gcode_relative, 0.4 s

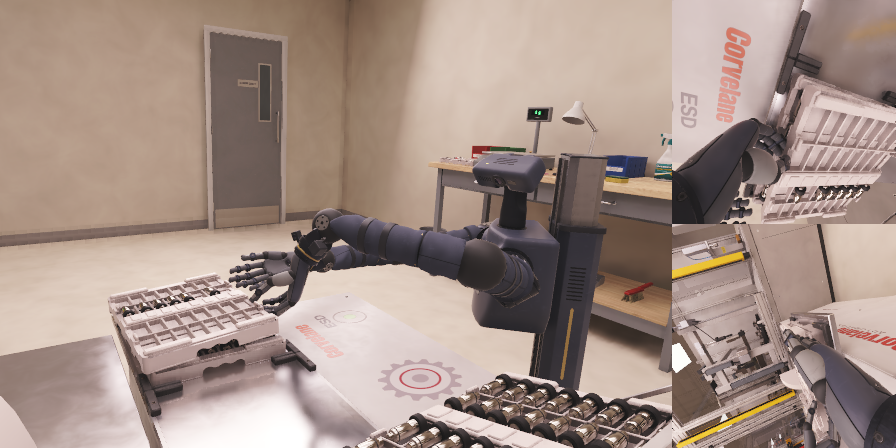R 678 318 846, 12 78 62, 73 35 -58, 28, tips 56 104 74, 26 141 100, 5 153 102, -18 145 97, -40 123 85. L 624 497 791, 93 22 -30, 30 3 95, 9, tips 16 -51 120, 21 -77 125, 4 -73 125, -12 -78 121, -28 -75 109. Camera 260 1369 1158, 21 -95 -21, -97 -22 4

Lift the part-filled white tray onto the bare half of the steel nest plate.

T1 G91 G1 X-1.6 Y-0.1 Z0.2 A0.0 B0.0 C0.0 S28.3
T2 G91 G1 X0.0 Y0.0 Z0.0 A0.0 B0.0 C0.0 S0.0
T2 M100 (thumb) -1.3 1.5 1.1
T2 M100 (index) 0.1 2.3 -1.2
T2 M100 (middle) 0.0 1.0 -0.8
T2 M100 (ring) 0.0 2.4 0.0
T2 M100 (little) -0.3 1.8 0.2
